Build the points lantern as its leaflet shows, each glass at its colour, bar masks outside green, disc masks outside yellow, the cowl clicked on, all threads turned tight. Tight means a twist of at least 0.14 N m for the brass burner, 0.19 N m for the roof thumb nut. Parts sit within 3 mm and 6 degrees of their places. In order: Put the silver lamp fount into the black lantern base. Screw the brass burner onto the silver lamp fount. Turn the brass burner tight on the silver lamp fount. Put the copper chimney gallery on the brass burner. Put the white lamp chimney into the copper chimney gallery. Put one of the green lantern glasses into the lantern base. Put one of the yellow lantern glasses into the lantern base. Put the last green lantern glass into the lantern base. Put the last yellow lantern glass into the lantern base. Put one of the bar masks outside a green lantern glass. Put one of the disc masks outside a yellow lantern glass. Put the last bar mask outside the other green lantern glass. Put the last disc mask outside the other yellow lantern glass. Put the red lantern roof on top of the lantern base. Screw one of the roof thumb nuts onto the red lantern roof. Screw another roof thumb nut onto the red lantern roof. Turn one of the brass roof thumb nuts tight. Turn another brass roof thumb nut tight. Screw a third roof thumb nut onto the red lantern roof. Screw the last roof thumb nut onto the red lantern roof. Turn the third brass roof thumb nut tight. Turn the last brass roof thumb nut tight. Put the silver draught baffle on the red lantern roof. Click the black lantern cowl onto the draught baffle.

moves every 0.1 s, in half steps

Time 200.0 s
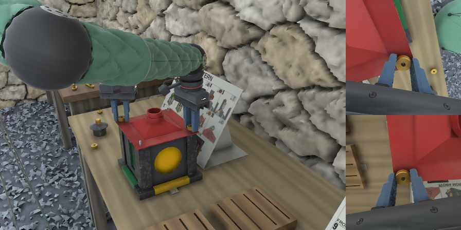C525 R509616473500600500441500581023e451524367 L453616492500600500401500512025e391570602

hold
hold
R499496502500506500500 L496498502500508500500
R499496502500544500500 L497498500500546500500
R499496502501584498500e503510508 L497498500500586500500
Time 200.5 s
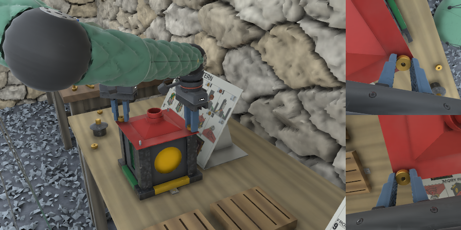C525 R509616473500600500459500591023e451524367 L453616492500600500406500533025e392568603

R499496502501602498500 L497498500500606500500
R499496502500606500500 L497498500500610500500
R499496502500606500500 L497498500498610499500
R499496502498608499500e503512508 L497498500498612499500
R499496502498606499500 L498498499500608500500
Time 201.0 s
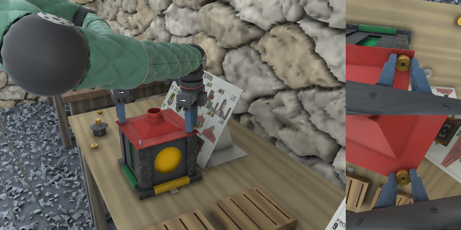C525 R509616473500600500553500585023e450526367 L452616492500600500477500597025e401553607

R499496502498606499500 L498498499498610499500
R499494502498604499500 L498496499498608499500
R499494502498606499500 L498496499498610499500
R499494502498606499500e504514511 L500496497498610499500
R499494502498606499500 L500496497498608499500
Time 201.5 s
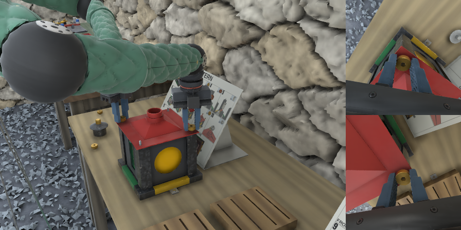C525 R509616473500600500600500505023e449529366 L452616492500600501570500572025e407539608

R499494502500606500500 L498496496497608500500
R499494502500606500500 L498496496497610500500
R499494502498604499500 L498496496497608500500
R499494502498606499500e504512511 L498496496497608500500
R499494502498608499500 L497496495499610502500
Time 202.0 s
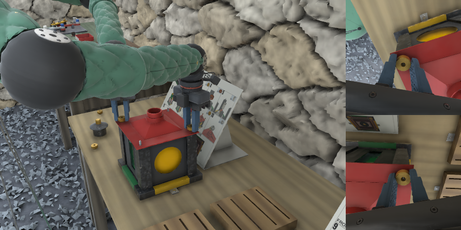C525 R509616473499600500559500420023e448531366 L453616492500600500598500480025e412527607

R499494502498604499500 L495496496499608502500
R499494502498604499500 L495496496499608502500
R499494502498606499500 L495496496499610502500
R499494502498608499500 L495496496499610502500
R499494502498606499500e502518513 L494496498499608502500
